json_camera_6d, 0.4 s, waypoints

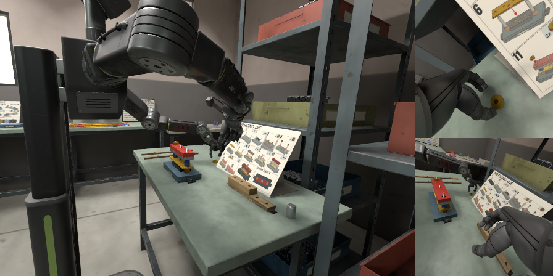R 52 20 703, -37 87 33, 44 -14 88, 40, tips 12 13 105, 20 65 106, 5 66 106, -8 34 55, -17 33 50. L 51 110 1240, -3 98 18, -87 6 -49, 43, tips 12 -11 104, 20 -67 105, 6 -67 105, -9 -34 55, -18 -32 50. Base. Camera 372, 4 -98 -18
{"right": {"position": [0.052, 0.020, 0.703], "rotation": [-0.818, -0.469, 0.333, 0.443, -0.144, 0.885], "gripper": 0.040, "thumb": [0.012, 0.013, 0.105], "index": [0.020, 0.065, 0.106], "middle": [0.005, 0.066, 0.106], "ring": [-0.008, 0.034, 0.055], "little": [-0.017, 0.033, 0.050]}, "left": {"position": [0.051, 0.110, 1.240], "rotation": [0.495, 0.171, -0.852, -0.868, 0.061, -0.493], "gripper": 0.043, "thumb": [0.012, -0.011, 0.104], "index": [0.020, -0.067, 0.105], "middle": [0.006, -0.067, 0.105], "ring": [-0.009, -0.034, 0.055], "little": [-0.018, -0.032, 0.050]}, "base": [0.000, 0.000, 0.000]}

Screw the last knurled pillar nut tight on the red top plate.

{"right": {"position": [0.052, 0.020, 0.703], "rotation": [-0.818, -0.469, 0.334, 0.443, -0.143, 0.885], "gripper": 0.040, "thumb": [0.013, 0.012, 0.105], "index": [0.020, 0.065, 0.106], "middle": [0.005, 0.066, 0.106], "ring": [-0.008, 0.034, 0.055], "little": [-0.017, 0.033, 0.050]}, "left": {"position": [0.048, 0.142, 1.239], "rotation": [0.503, 0.172, -0.847, -0.864, 0.061, -0.500], "gripper": 0.043, "thumb": [0.013, -0.010, 0.105], "index": [0.020, -0.068, 0.105], "middle": [0.006, -0.067, 0.105], "ring": [-0.009, -0.034, 0.054], "little": [-0.018, -0.033, 0.050]}, "base": [0.000, 0.000, 0.000]}
